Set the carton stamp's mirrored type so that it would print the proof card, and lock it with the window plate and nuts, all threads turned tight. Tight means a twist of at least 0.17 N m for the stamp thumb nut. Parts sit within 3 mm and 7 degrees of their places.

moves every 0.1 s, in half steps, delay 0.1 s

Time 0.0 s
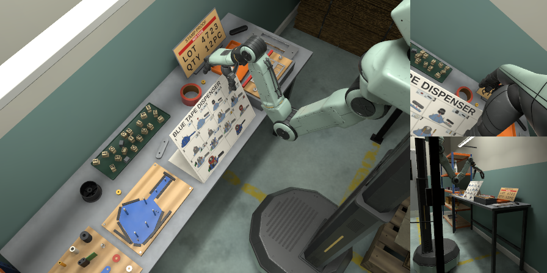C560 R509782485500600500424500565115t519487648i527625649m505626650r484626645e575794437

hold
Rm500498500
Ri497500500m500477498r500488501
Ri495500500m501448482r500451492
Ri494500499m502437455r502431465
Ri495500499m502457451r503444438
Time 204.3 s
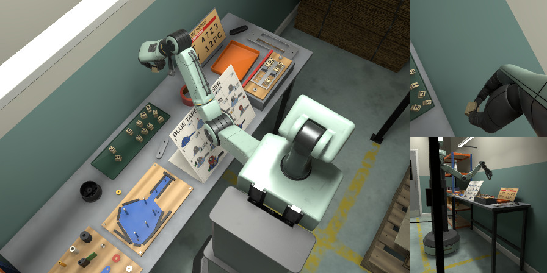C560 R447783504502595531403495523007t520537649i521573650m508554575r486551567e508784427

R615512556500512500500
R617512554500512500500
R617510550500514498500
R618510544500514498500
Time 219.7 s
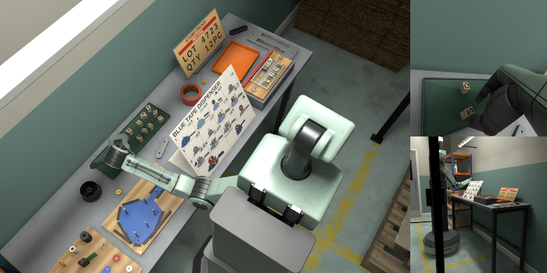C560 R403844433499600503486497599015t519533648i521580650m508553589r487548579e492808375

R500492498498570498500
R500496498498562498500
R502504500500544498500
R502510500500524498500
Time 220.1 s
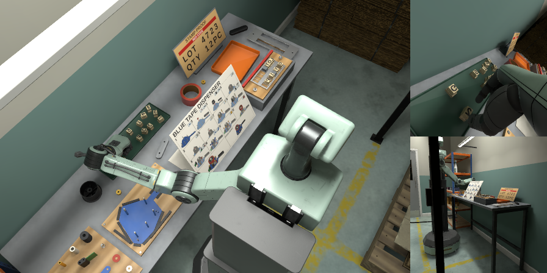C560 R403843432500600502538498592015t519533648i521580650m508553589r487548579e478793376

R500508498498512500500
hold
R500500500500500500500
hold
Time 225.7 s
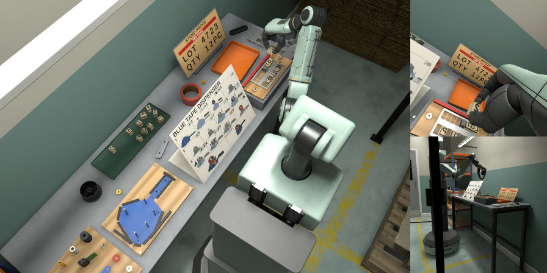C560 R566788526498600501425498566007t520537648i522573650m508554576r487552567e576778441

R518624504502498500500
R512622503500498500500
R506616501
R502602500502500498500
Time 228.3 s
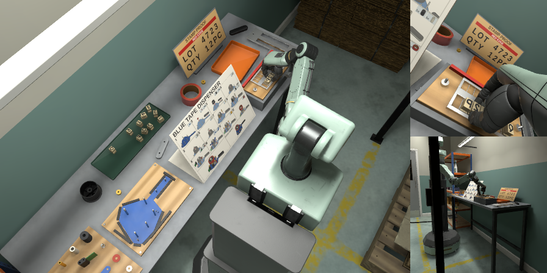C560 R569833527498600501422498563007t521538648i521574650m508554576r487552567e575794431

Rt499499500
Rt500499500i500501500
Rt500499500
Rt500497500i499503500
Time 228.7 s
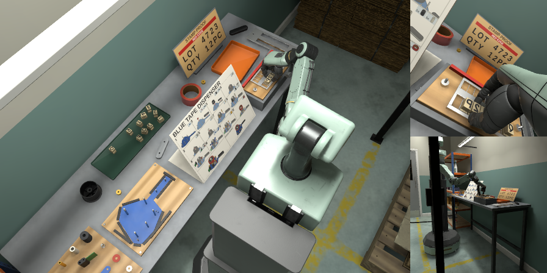C560 R569833527498600501422498563010t520535649i522575651m508554576r487552567e575794431

hold
Ri499503500m500500502r500499502
Rt500500499m500498505r500497507
Rt500501500m500497506r500497508
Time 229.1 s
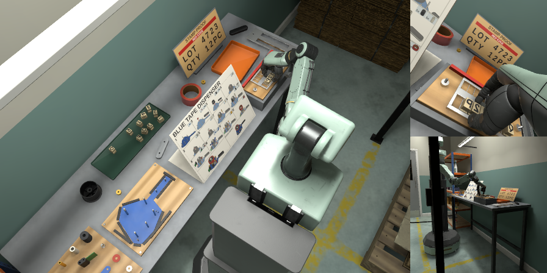C560 R569833527498600501422498563014t520533649i521579651m509554577r487551568e575794431

R500494500m499500506r500498508
R500486500m500500505r500499505
R500476500m500500503r500500504
R500470500t500499500m500500503
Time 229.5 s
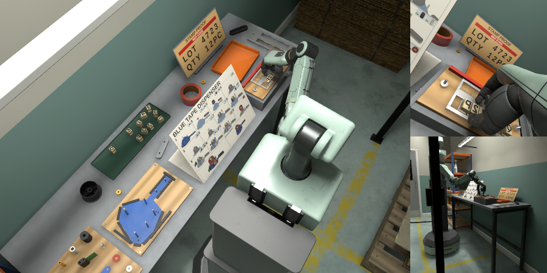C560 R569831527498600501422498563013t520534649i520579651m508552585r487548578e575794431

R494458499500502500500m500500503
R484444498500506500500
R460422498500512500500m500501502
R434408495498520500500m499501502
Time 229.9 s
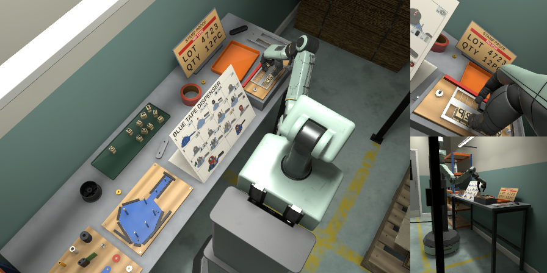C560 R568822527498600501424498565014t520533649i520579651m508552588r487549580e575793432

R414406495498528500500
R404410494498530500500m500500501
R398416493498532498500
R396420493498534498500
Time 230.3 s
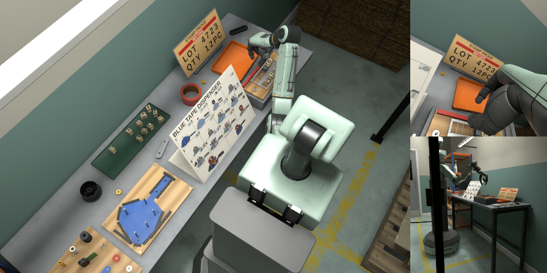C560 R548800526499600501440499580014t520533649i520579651m508552590r487549580e565792434

R392424495500534500500
R390432495500536500500
R398456493498532500500
R414482495498528500500
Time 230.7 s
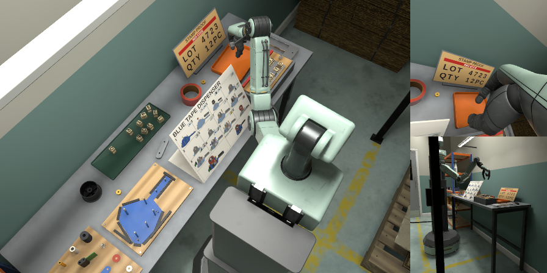C560 R524784524499600501464499593014t520533649i520579651m508552590r487549580e548789437

R444516496500518500500
R472538497500508498500
R492530499500504500500
hold
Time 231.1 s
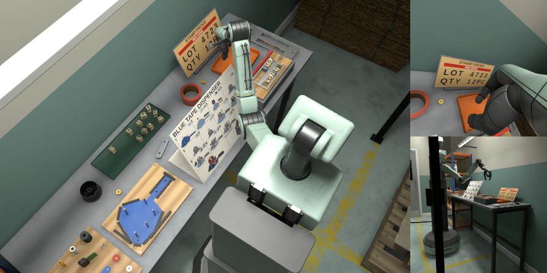C560 R513788523500600500476500597014t520533649i520579651m508552590r487549580e538790435

hold
hold
hold
B496500504
B490500512
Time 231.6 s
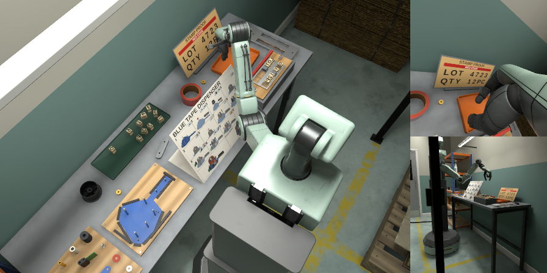C560 R513788523500600500476500597014t520533649i520579651m508552590r487549580e538790434

B484500520
R492496495 B477499528
R494498495 B470499536
B465499541
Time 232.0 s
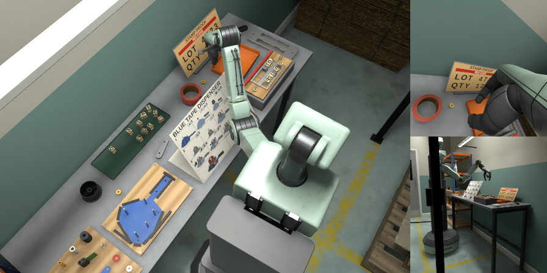C560 R499788516499600500470500596014t520533649i520579651m508552590r487549580e528790428

R498498496 B461498547
R498498498 B456498554
B452497557
B449497561
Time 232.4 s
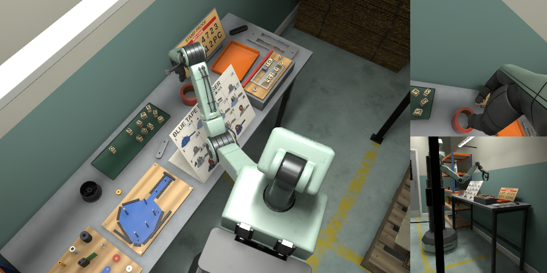C560 R464789492500600500457500590014t520533649i520579651m508552590r487549580e506790410

B447497563
B446497564
B447497565
B447497564
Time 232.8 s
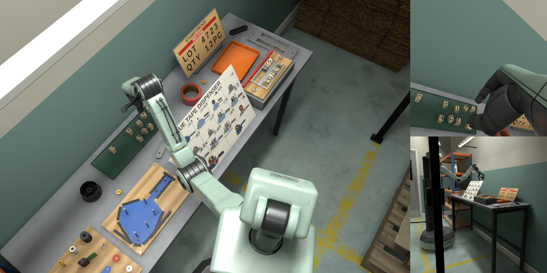C560 R424788453500600500440500580014t520533649i520579651m508552590r487549580e482790381

B448497562
B451497559
B455497555
B459498549
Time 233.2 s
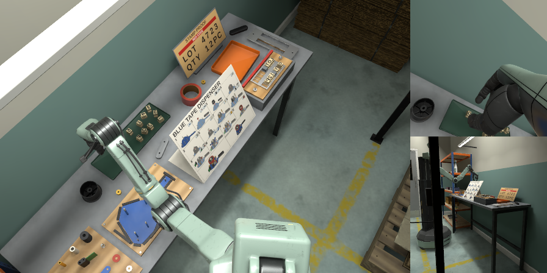C560 R393788407500600500426500567014t520533649i520579651m508552590r487549580e463790348

B463498543
B469498538
R502500502 B475499530
B481499521
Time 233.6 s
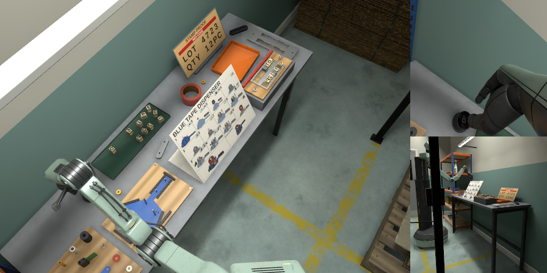C560 R376788370500600500417500555014t520533649i520579651m508552590r487549580e454790322

R503502506 B487499514
R503502506 B495499508
B504499509
B513499522
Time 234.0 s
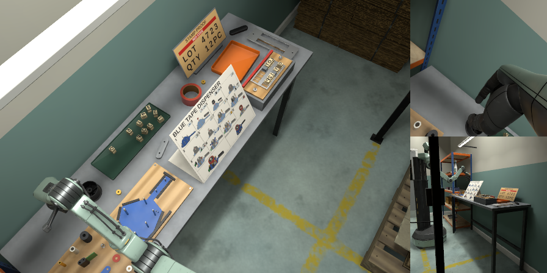C560 R373788358500600500415500552014t520533649i520579651m508552590r487549580e453790313

R498502504 B522500538
R496502500 B529501550
B532501553
B530501549
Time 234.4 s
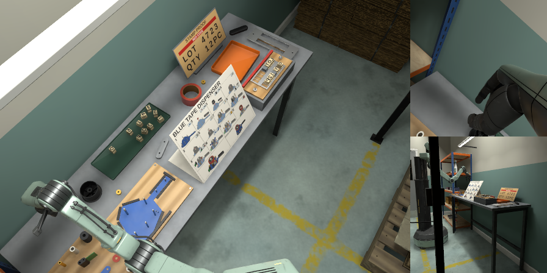C560 R361788353500600500410500544014t520533649i520579651m508552590r487549580e445790315

B524501541
B514500528
R502496496
R504496498 B501500502
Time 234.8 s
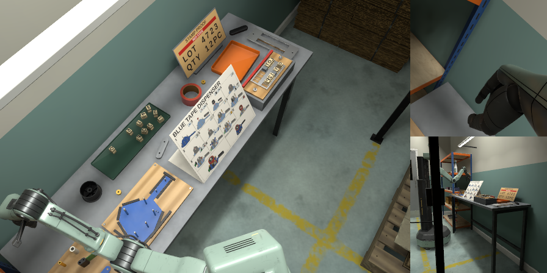C560 R347789343500600500406500533014t520533649i520579651m508552590r487549580e436790315

B502500500
B503500502
B504500504
B505500507
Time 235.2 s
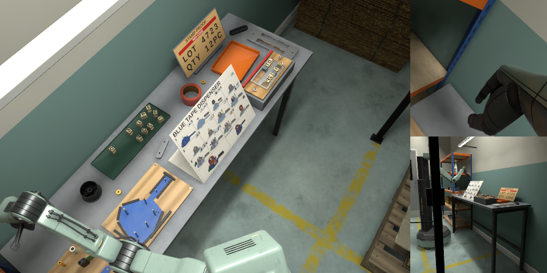C560 R347788342500600500405500532014t520533649i520579651m508552590r487549580e435790315

B506500509
B506500511
R500500500 B507500512
B508500513
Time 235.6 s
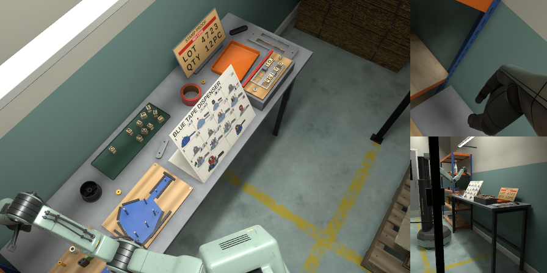C560 R344788341500600500405500531014t520533649i520579651m508552590r487549580e433790315

B509500514
B509500514
B510500515
B510500516
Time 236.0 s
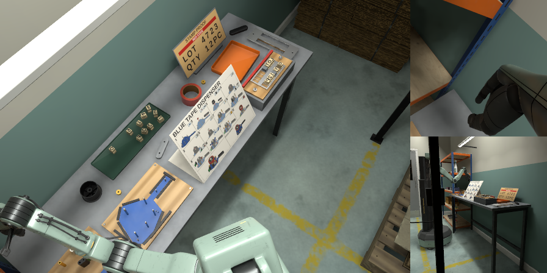C560 R339788336500600500403500526014t520533649i520579651m508552590r487549580e429790315

B510500516
B510500516
B511500517
B511500517
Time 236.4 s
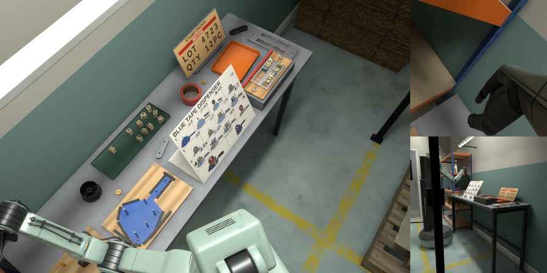C560 R334788332500600500402500522014t520533649i520579651m508552590r487549580e425790314

B510500516
B510500515
B510500515
B510500515
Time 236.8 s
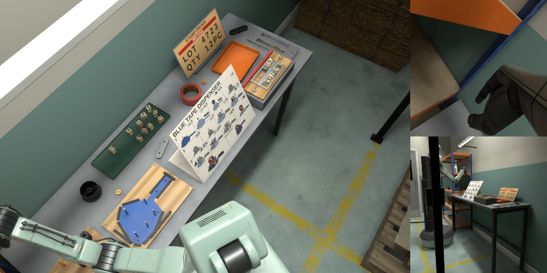C560 R330788327500600500401500517014t520533649i520579651m508552590r487549580e421790314

B509500514
B508500512
B507500511
B507500510
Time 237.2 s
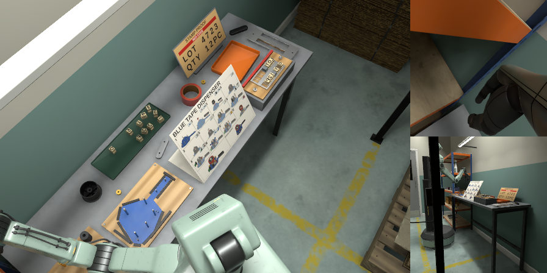C560 R326788322500600500401500513014t520533649i520579651m508552590r487549580e417790313

B506500509
B505500507
B504500506
B504500505
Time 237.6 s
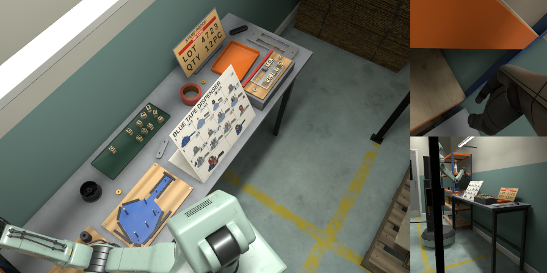C560 R323788319500600500400500509014t520533649i520579651m508552590r487549580e415790313

hold
B501500501
hold
B501500501
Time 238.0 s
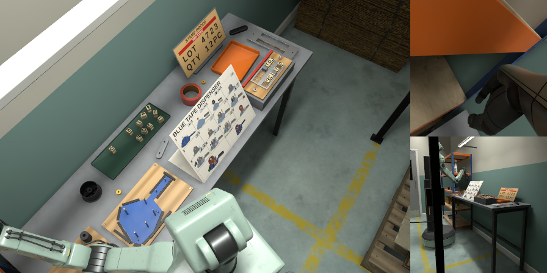C560 R322788317500600500400500508014t520533649i520579651m508552590r487549580e414790312

B502500502
B503500504
B504500506
B504500507
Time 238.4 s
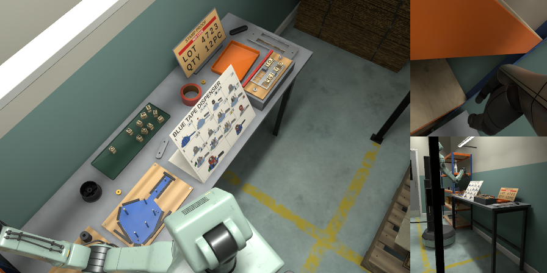C560 R321788317500600500400500508014t520533649i520579651m508552590r487549580e413790312

B504500507
B505500508
B505500508
B504500507
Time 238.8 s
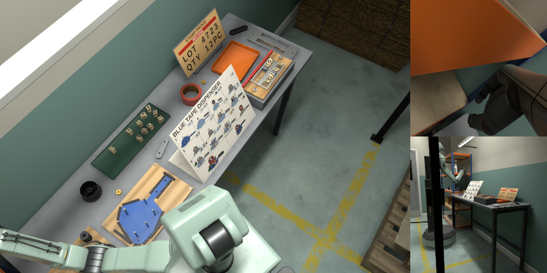C560 R320788315500600500400500506014t520533649i520579651m508552590r487549580e412790312

B504500506
B504500505
B503500504
B502500503
